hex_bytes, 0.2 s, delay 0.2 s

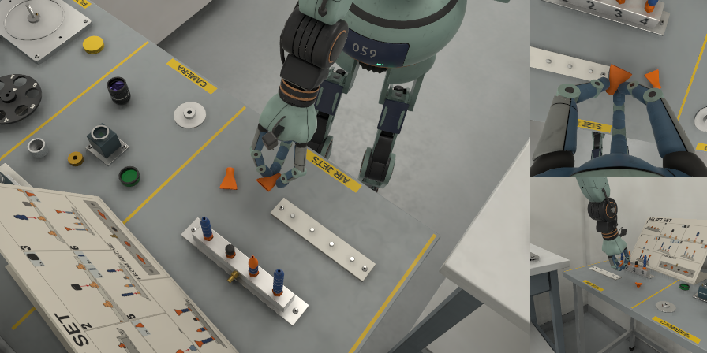R 16 770 444, -23 90 -38, -59 18 79, 8, tips 0 -23 147, 7 4 146, -5 3 146. Camera 842, 0 87 49, 100 0 0

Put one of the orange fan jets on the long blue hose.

8F86F37FD8939B5791FFF800800800800800800800800800
